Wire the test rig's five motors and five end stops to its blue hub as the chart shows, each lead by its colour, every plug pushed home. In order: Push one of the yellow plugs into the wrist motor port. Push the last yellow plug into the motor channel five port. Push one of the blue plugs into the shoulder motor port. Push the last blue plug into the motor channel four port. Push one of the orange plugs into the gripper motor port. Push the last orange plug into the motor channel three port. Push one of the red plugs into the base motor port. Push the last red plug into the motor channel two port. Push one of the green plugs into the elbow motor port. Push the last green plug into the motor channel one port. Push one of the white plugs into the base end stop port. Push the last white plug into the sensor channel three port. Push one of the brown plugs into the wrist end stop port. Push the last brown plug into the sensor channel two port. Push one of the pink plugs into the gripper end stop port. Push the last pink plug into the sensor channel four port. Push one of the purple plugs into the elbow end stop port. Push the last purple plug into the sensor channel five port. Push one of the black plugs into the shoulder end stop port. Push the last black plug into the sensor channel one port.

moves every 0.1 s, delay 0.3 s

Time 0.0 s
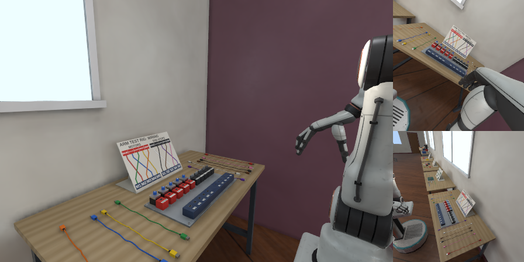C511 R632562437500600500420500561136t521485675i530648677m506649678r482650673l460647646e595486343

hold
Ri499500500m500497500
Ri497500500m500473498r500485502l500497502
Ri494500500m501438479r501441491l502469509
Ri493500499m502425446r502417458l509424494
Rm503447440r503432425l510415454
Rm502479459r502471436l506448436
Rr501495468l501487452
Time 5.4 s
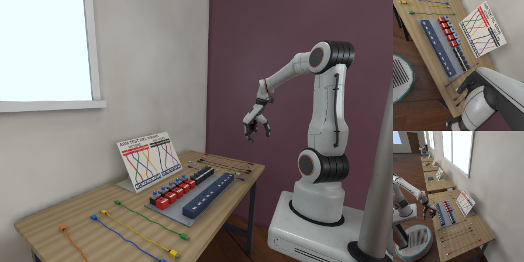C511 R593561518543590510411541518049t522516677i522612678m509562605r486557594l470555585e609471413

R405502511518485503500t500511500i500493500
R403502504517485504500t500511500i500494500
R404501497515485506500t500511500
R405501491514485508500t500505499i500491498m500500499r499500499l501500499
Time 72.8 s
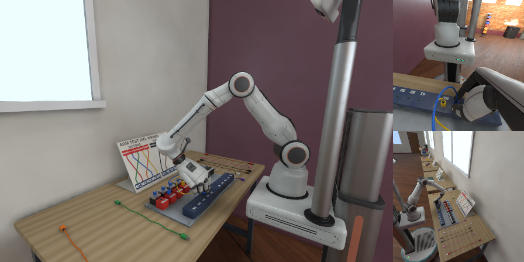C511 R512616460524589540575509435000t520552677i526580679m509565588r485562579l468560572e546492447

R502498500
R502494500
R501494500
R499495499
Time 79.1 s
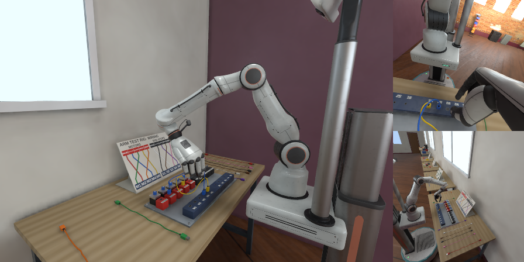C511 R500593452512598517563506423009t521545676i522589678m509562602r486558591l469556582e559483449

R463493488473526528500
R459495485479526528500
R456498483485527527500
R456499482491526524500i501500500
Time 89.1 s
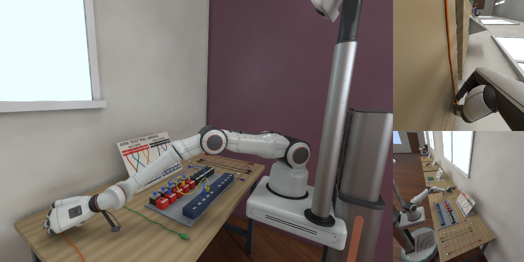C511 R366633411431555547438488422000t517552676i522583680m509561602r486557591l470556582e517545426

Rm500500496r499501496l500501497
R504508503t506521493i505474490m500500496r499501496l500501497
R504502503t506523492i505472489m500500496r499501496l500501497
R504493503t506524492i505471489m500501496l500501497
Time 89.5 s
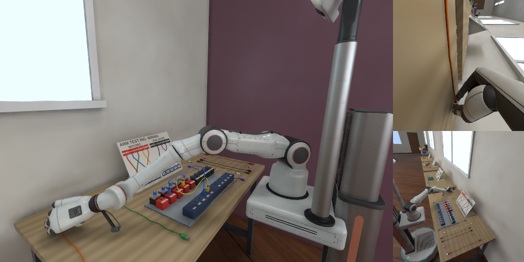C511 R366633411431555546438488422000t517552676i522583679m509562596r486557586l470557577e517545426

R503474502r500502498
R502452501t505521493i504475491m500502498r500502498
R502434501t506524492i505474490
R504429501499501499500t506525491i505472489r500502499
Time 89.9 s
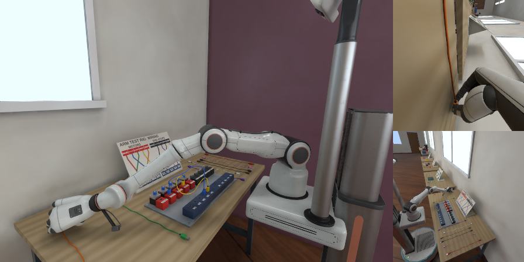C511 R366633412432556546438489422000t517552676i523582679m509562592r486558581l469559574e517543427

R507432499497502499500
R511440497495503500500
R517443496493505501500
R525440493490508501500
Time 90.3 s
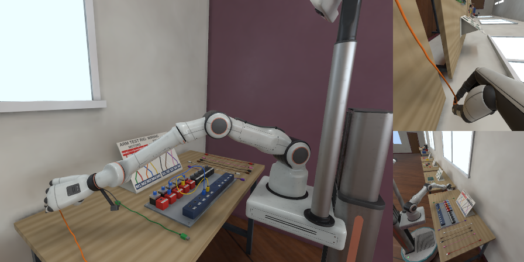C511 R367608412432557546438489423000t517552677i524582679m509564589r486561579l469559572e522527427

R535439489485511502500
R545444485481514503500
R553450482477518503500
R561457479473520503500
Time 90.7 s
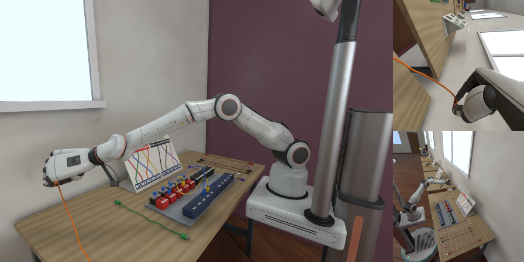C511 R371586409434560545434481427000t517551677i522581679m509564589r486561579l469559572e531510427

R564463478472521503500
R560469479473521503500
R555474481475519502500
R547479484480516501500
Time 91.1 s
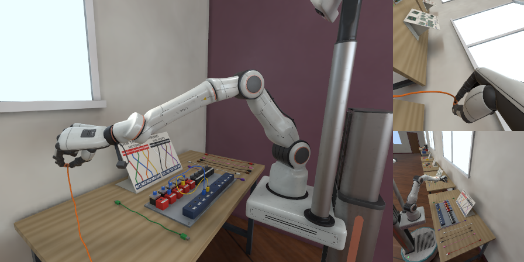C511 R394561399439570536422454458000t517551677i522581679m509564589r486561579l469559572e550490425

R539481487484514501500
R530484490488511500500
R521485493491508500500
R513483496495505499500
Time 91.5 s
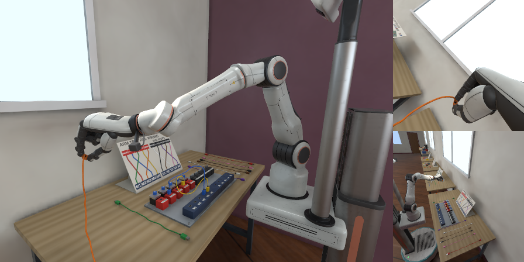C511 R417549389441577523420440500000t517551677i522581679m509564589r486561579l469559572e567480424

R507481500497503500500
R502477504496503502500
R500476509494504504500t505520494i504478492
R498478515494505504500t504512497i503486496m500500499
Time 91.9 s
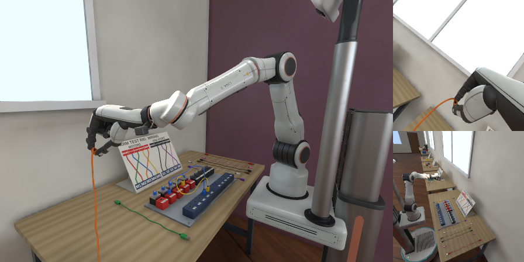C511 R426543385442579518423439518000t517551677i522581679m509564589r486561579l469559572e574478424

R496483521494507504500i502486495
R494487526493508505500t504513496
R493492532493509505500t504515496i502485495
R492497538494511504500t504515496i502487496
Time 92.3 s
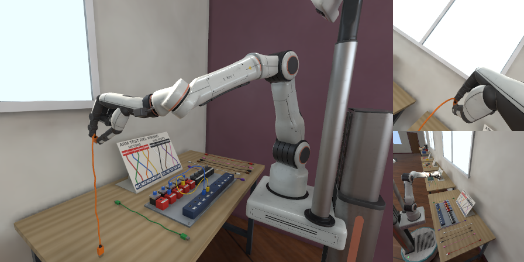C511 R426533388439578516427437527001t517551677i523581679m509564589r486561579l469559572e576477426

R490500543494512504500t504516495i502486495m500500501
R488502548493513505500
R487502554493514506500t504518495i502483494
R485502559493516506500t504520494i503481493
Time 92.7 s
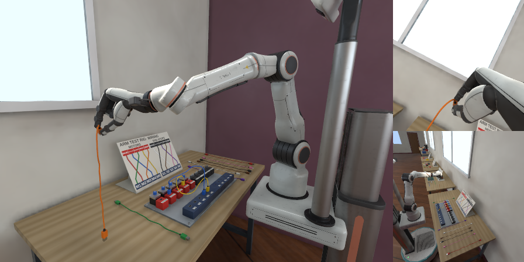C511 R424530399436575516435436540001t517550677i523581679m509564588r486561579l469559572e576476428

R483501562493517507500t505523493i504478492
R481502562493516508500t505525492i504476491
R482502560494515509500t506527491i504474490
R483501555495515509500
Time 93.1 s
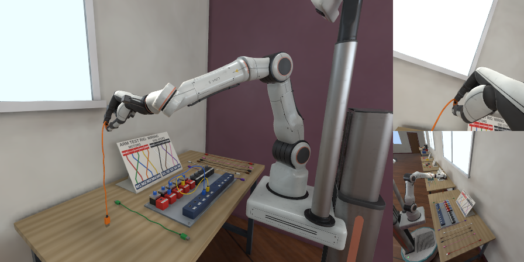C511 R418531425434572522452437561001t517550677i523581679m510564589r486561579l469559572e572477430

R484501549496513509500t506526491
R485501544496512509500
R487501538497511508500
R488500532497509508500
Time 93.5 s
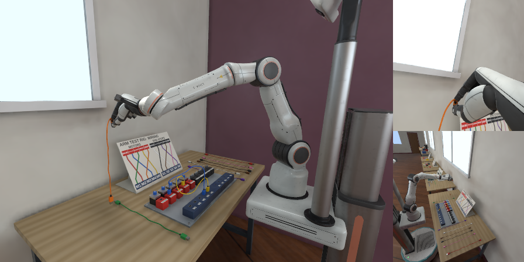C511 R410531451431566530475439576001t516551677i523581679m510564589r486561579l469559572e563481433

R489500527498507508500
R491500522498506507500
R494500515498505505500
R497499510499503504500t506524492i504476491m500500499
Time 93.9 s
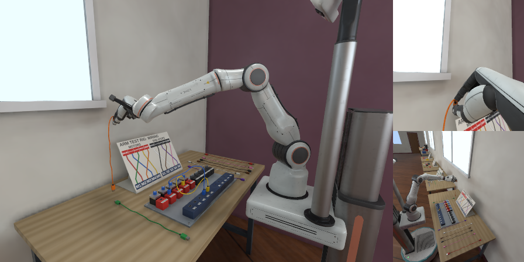C511 R404532469429559537495442581001t516551677i523581679m510564589r486561579l469559572e554486435

R501500506t506517495i503483494
R505504504500501501500t505513496i502487496
R510510503t505514496
R517518504500501500500
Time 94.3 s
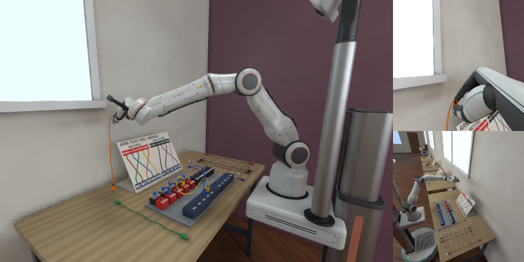C511 R401532476427554541505444583001t516550677i523581679m510564589r486561579l469559572e549490436

R525526506498502500500
R531530508496504500500t505516496i502486496
R537531510495506500500t505518495i503483495
R543527511493507499500t505521494i503481493m500500501
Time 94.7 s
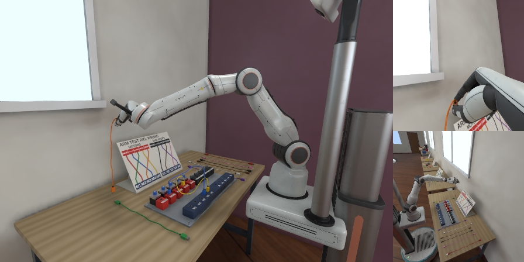C511 R405537478427554542506444583001t517550677i523581679m510564588r486561579l469559572e550489436

R550523513490509499500t505522493i504478492
R557520515488512499500t506525492i504476491
R561523516487514498500t506527491i504474490
R565530518485516498500
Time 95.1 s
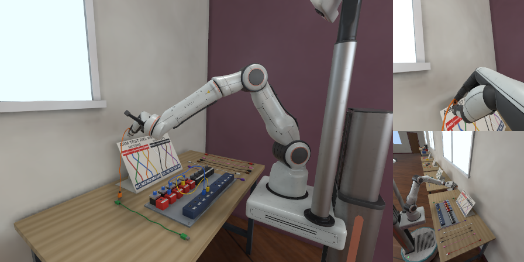C511 R420550481429556543513450586001t517550677i523581679m510564588r486561579l469559572e556485437

R567538519483517498500
R567545519482518498500
R562548517483517497500
R555549516485516497500
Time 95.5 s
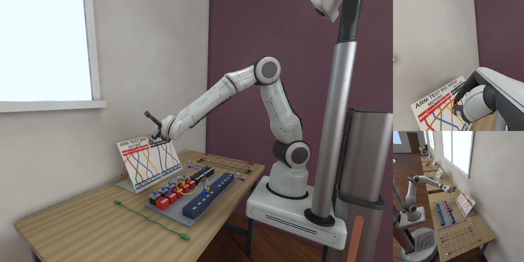C511 R447562487437564543529468590001t517550677i522581679m510564589r486561579l469559572e567478438

R547549514487514497500
R540547512489512498500
R533545509491510498500
R526544507492507498500
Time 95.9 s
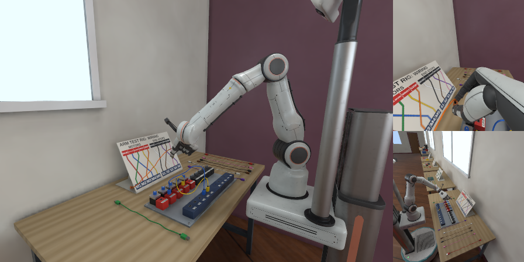C511 R474582493447574540550489586001t517550677i522581679m510564589r486561579l469559572e574476441

R519538506494505499500t507527491i505473489
R515530504
R511519502498501499500
R507510501499501499500
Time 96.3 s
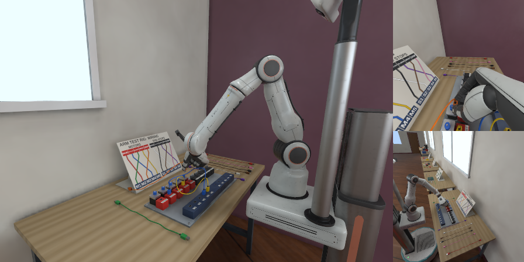C511 R488603496453580537562500579001t517550677i522581679m510564589r486561579l469559572e570477443

R504504501
Rt506521493i503479492m500500499
Rt505514496i501486495
hold
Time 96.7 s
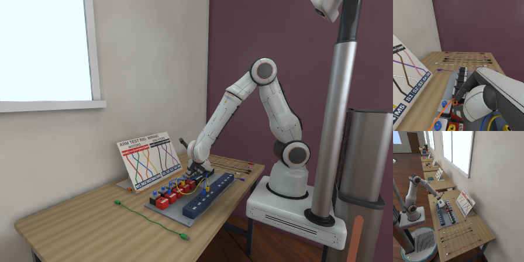C511 R493613497454581536564503577001t517550677i524580679m510564589r486561579l469559572e565479443

hold
hold
hold
R500500500
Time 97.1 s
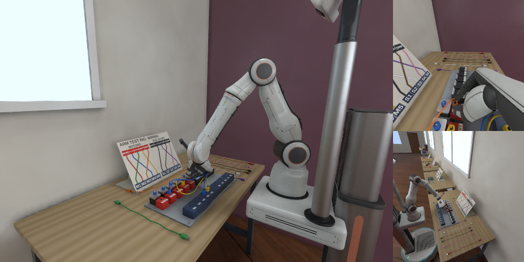C511 R493613497454582536564502577001t517550677i523581679m510564589r486561579l469559572e565480443

hold
hold
hold
hold
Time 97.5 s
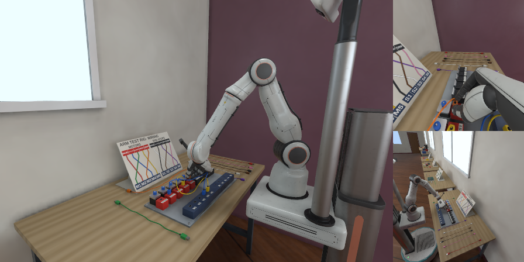C511 R493613497455582536564502577001t518550677i522581679m510564589r486561579l469559572e565480443

R502501501
R503503502500499500500
R502504502
R501503501
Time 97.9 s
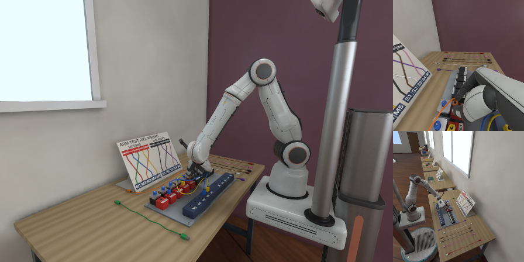C511 R493613497454582536564502577001t518550677i522581679m510564589r486561579l469559572e565480443

R501503500
R501503500
hold
Rt504516496i502485495
